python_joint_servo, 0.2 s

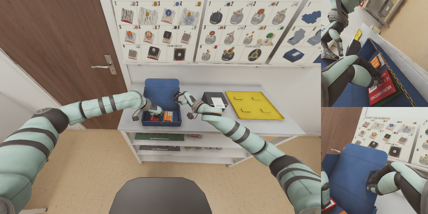R joints 30 44 -36 113 21 -35 79, 527 -89 126, 40 63 -67, 84 5 54, 4, tips 13 32 105, 18 47 105, 4 50 107. L joints 64 41 -68 94 92 -53 -15, 482 20 35, 18 -1 -98, -7 100 -2, 1, tips 13 -33 105, 18 -45 105, 4 -47 106. Torso joints 284. Base. Head 0 45. Camera 115 -1 549, 65 0 -76, 0 -100 0
right.servo_j([0.519, 0.766, -0.629, 1.975, 0.370, -0.603, 1.371])
right.gripper.move(0.004)
right.move_thumb(0.013, 0.032, 0.105)
right.move_index(0.018, 0.047, 0.105)
right.move_middle(0.004, 0.050, 0.107)
left.servo_j([1.119, 0.716, -1.188, 1.644, 1.605, -0.920, -0.260])
left.gripper.move(0.001)
left.move_thumb(0.013, -0.033, 0.105)
left.move_index(0.018, -0.045, 0.105)
left.move_middle(0.004, -0.047, 0.106)
torso.move(0.284)
base.move(0.000, 0.000, 0.000)
head.move(0.000, 0.780)

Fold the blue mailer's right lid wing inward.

right.servo_j([0.563, 0.886, -0.670, 2.010, 0.581, -0.605, 1.429])
right.move_middle(0.003, 0.050, 0.106)
left.servo_j([1.112, 0.708, -1.194, 1.632, 1.597, -0.917, -0.267])
left.gripper.move(0.006)
left.move_thumb(0.013, -0.032, 0.105)
left.move_index(0.019, -0.054, 0.108)
